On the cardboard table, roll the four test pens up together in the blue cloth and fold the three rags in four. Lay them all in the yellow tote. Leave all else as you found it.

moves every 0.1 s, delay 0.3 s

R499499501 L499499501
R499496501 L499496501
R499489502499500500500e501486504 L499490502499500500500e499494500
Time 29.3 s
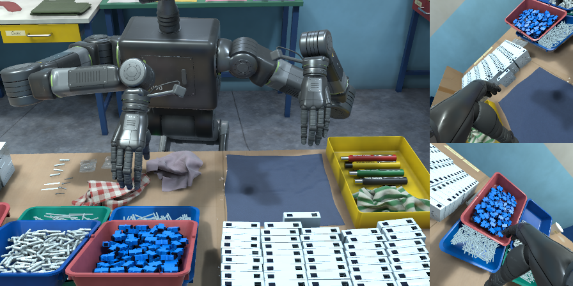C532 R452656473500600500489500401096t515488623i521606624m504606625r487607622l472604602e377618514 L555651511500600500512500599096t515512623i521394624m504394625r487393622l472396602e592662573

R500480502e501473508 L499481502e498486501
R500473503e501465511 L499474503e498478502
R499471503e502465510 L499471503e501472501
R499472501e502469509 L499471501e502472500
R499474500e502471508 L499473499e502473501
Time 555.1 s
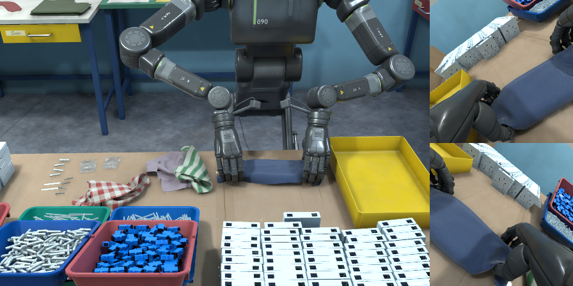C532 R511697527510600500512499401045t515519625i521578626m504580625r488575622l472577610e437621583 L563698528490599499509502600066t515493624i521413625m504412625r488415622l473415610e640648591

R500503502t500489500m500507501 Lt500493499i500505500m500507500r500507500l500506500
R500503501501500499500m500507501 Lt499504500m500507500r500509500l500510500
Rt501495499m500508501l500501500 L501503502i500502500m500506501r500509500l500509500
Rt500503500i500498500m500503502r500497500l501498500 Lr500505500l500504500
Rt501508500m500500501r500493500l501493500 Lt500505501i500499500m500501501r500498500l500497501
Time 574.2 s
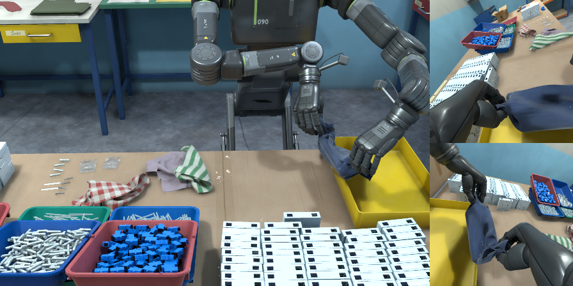C532 R572668537531594484454500411000t514543623i522557626m505554624r488551622l473553609e490626563 L589668492491599514586500551000t518458623i522443626m504446625r488451622l473449609e633621569

B498510492
B496521484
B494533475
B492542467
B491550461
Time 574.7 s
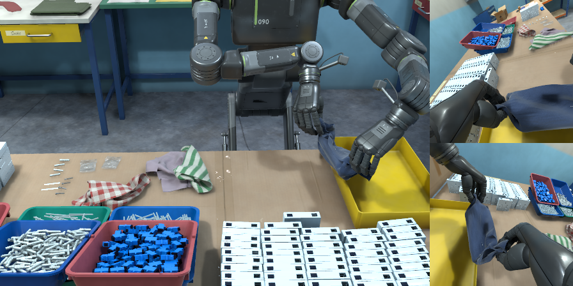C532 R573668538531594483452500413000t514543623i522557626m505554624r488551622l473553609e492626565 L589668491492599515587500549000t518458623i522443626m504446625r488451622l473449609e636621568

B491556457
B491560454
B490561453
B490560453
B491557456
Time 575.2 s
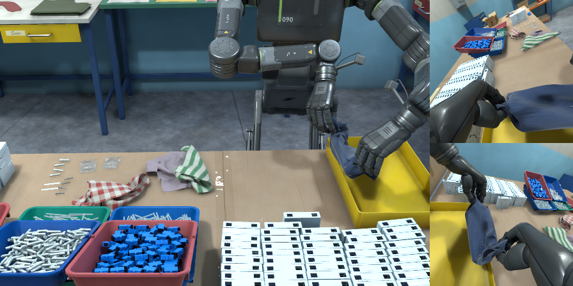C532 R584668539528594479440500420000t514543623i522557626m505554624r488551622l473553609e508626578 L594668491494599516593500537000t518458623i522443626m504446625r488451622l473449609e650621560

R499498502 B492550461
R497499501500500500500 B493543467
B494533474
B496523482
R498498502 B497511491
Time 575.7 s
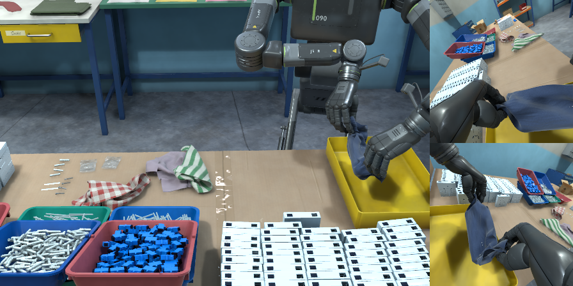C532 R597668538524594475428500430000t514543623i522557626m505554624r488551622l473553609e526626588 L599668489496599517598500521000t518458623i522443626m504446625r488451622l473449609e664621550

hold
hold
hold
hold
hold
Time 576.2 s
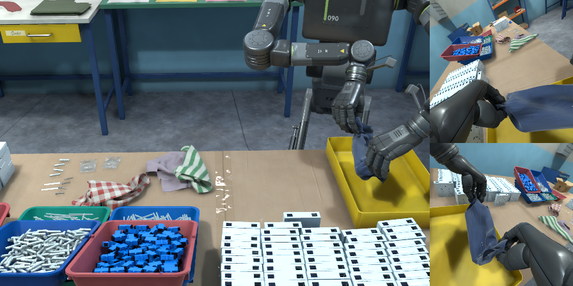C532 R598668538524594475427500432000t514543623i522557626m505554624r488551622l473553609e530626591 L599668489497599516598500519000t518458623i522443626m504446625r488451622l473449609e667621547

hold
hold
hold
L499498502
hold
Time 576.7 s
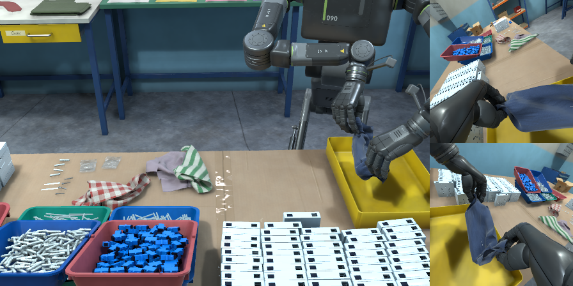C532 R599668538523594475427500432000t514543623i522557626m505554624r488551622l473553609e531626590 L600668489497599517598500519000t518458623i522443626m504446625r488451622l473449609e667621547

hold
R507499501500499501500 L507499501499499500500
R513500500501498501500 L513501501498498499500
R517500500501498501500 L517502500497498499500
R516500500501498501500 L517502501497498499500
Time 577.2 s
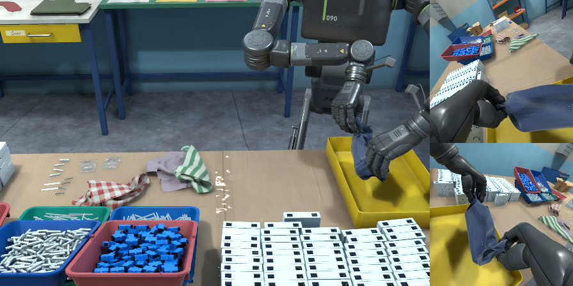C532 R599668538523594475427500432000t514543623i522557626m505554624r488551622l473553609e531626590 L600668489497599516598500519000t518458623i522443626m504446625r488451622l473449609e669621547

R515500501501497501500 L517502501497498499500
R515500501501497501500 L516502501497498499500
R515500501501498501500 L516503501497498499500
R514502500501498501500 L516503501497498499500
R513504501501498501500e514498497 L515506501498498499500
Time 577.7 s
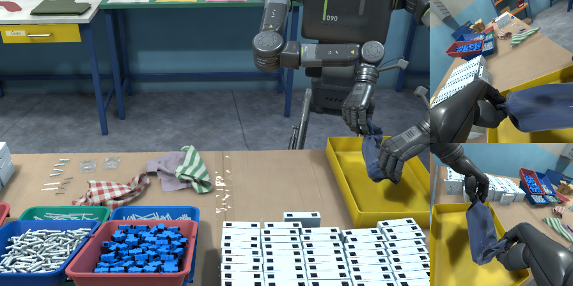C532 R609669537522595479430500428000t514543623i522557626m505554624r488551622l473553609e539627588 L610670489498599510597500523000t518458623i522443626m504446625r488451622l473449609e678624550

R512506501501499501500e514499497 L513508501498498499500
R512507501501499501500t502509497i499491497 L511510502498498499500
R511508502501499501500t502512496i499490497m500499500 L511511502498498500500
R511508502t503514495i499489496m500498500 L511511502498498500500
R511508502500499501500t503516493i499488495m500498499 L511510501497498499500
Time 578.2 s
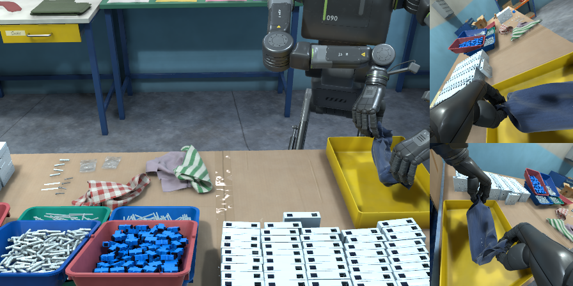C532 R615673537520596481432500427000t514544623i522557626m505554624r488551622l473553609e546627587 L618675488499600506596499527000t518458623i522443626m504446625r488451622l473449609e685626552

R510508501501499501500t503513494m500498499r500499500l500499500 L512511502497498499500
R510508501501499501500t503515493i498487495m500498499 L511511502498498499500
R510508501t503517493i498485495m500497499 L511511502498498499500
R510508502500499501500t503518492 L510510501498498499500
R508508502501499501500i499485494 L508510502
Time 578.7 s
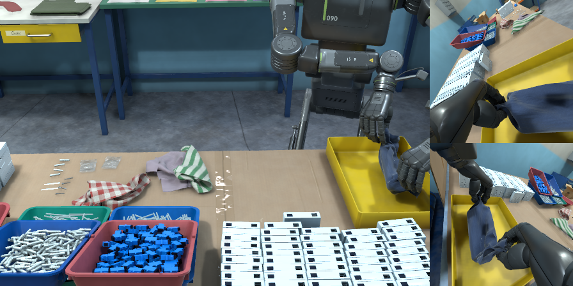C532 R621678537519597483433500426000t514545623i521558626m504553624r488550622l472552609e552629587 L624682488500600502595500530000t518458623i522443626m504446625r488451622l473449609e690629555

R505508502t504518492 L505508501499499500500
R501508501e505509505 L502507501
R499508501500500501500e504511506 L501506501
R498508501501500501500t503514494i498486495e504509505 L499506502
R498508501501500501500t502508497i498490497m500499500 L499506502
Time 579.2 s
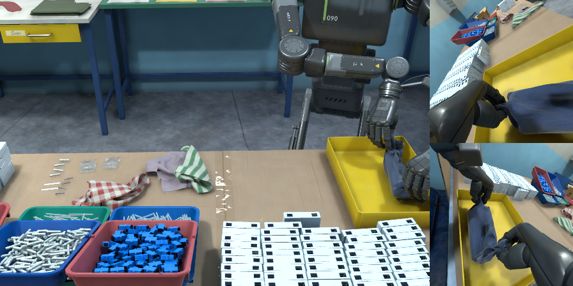C532 R624682537518597484434500425000t514546623i522558626m504553624r488550622l472552609e557631588 L627687488500600500595500532000t518458623i522443626m504446625r488451622l473449609e692631557

R498508501501500501500t502506498i499491497m500500501 L499506501
R498508501 L500506501
R497508501m500499500r500499500l500499500 L499505501
R496508501501501501500t503509497i499490497m500498499e502508504 L498505501499501500500
R495508501t503512495i498489496e503510506 L497504501
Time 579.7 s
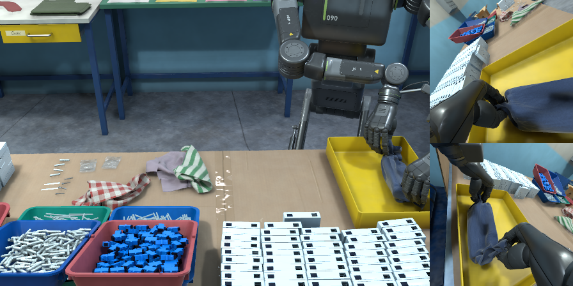C532 R624687537516598486434500425000t514545623i522557626m504554625r488550622l472552609e558634590 L627691488500600500595500532000t518458623i522443626m504446625r488451622l473449609e691632558

R495508501501502501500t503514494i498488495m500497498e503511506 L498504501500501499500
R495507500t503516493i498486495 L498502501500501499500
R495506501501502501500t504514495i499487496 L498503501
R495505501t503507498i500491497m500499500 L498502501500501500500
R495505501501502501500i500491497 L498503502500501500500
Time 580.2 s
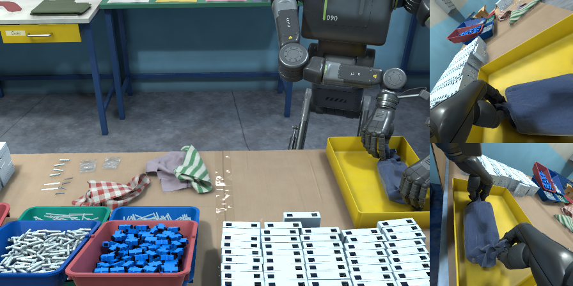C532 R622691537514598487432500426000t513545623i521558626m504553624r488549622l472551609e558639592 L626693488500600500595500531000t518458623i522443626m504446625r488451622l473449609e690634558

R494507501t503509497i499490497 L497503502500501500500
R495507501t503512495i499489496m500498499 L497503501500501500500
R496505501500501500500t503514495i499488496r500499500l500499500
Rt504517493i499487495m500497498
Rt504519492i498486494m501497498
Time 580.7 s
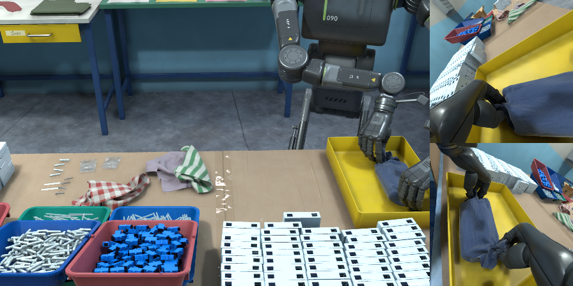C532 R620693537513598487431500428000t513544624i521556626m504553625r488549622l472551609e558640593 L625695489500600500596500529000t518458623i522443626m504446625r488451622l473449609e688634558

Rt504521491i498485494m501496498
hold
hold
hold
R498503501502500501500t504519491i498486494 L499500500t500482492i498514494l500499500
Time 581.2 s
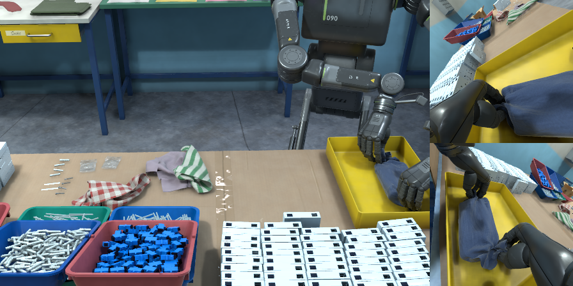C532 R619694537513598487430500428000t513544623i522556626m504552624r488548622l472550609e558640593 L625695488500600500596500529000t518458623i522443626m504446625r488451622l473449609e688634557

R499503502t504512495i498490496m500499500r499502500l500503500 L499500499t499489495i498510496m500503498r500498500l500497500
R499502503t502496500i499500499m500506501r500508500l500510500 L499499499t498504500i499499499m500494500r500489500l499489500
R499502504t502483501i499510499m500514501r499520502l500517500 L499499499t497514501i499491499m500488500r500484500l499486500
R500501504501501500500t502482501i499511499r500516501 L499498499t497515501i500490499m500487500l500490500
R501499504t501493501i499503500m500500501r500502499l500501500 L499497499t498507501i500497500m500498500r500497500l501497500
R501496504t500497500i500504500m499500500r500500499l500501500 L500496499t500504500i500497500m500497500r500497500l501495500
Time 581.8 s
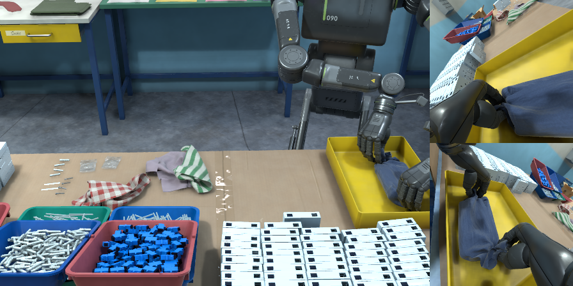C532 R619694538512599488430500428000t513542623i522556626m504555625r488553622l472557609e558640593 L625695488500600500596500529003t517460623i521443625m504443625r488444622l472443609e687634557

R500496504t500495500i500507500m500505500r500505499l500506500 L500496500t500506500i500494500m500494500r500492500l500490500
R499495503t500492500i500509500m500510500r500510500l501509500 L499496500i500493500
R499495503t500499500i500501500m500503500r500502500l500502500 L499495500t500502500i500498500m500498500r500498500l500497500
R499493503t500496500i500502500m500504500r500504500l500504500 L499492500t500503500i500497500m500498500r500498500l500498500e501494498
R499490503i500502500m500503500l500504500 L499488500e503493498
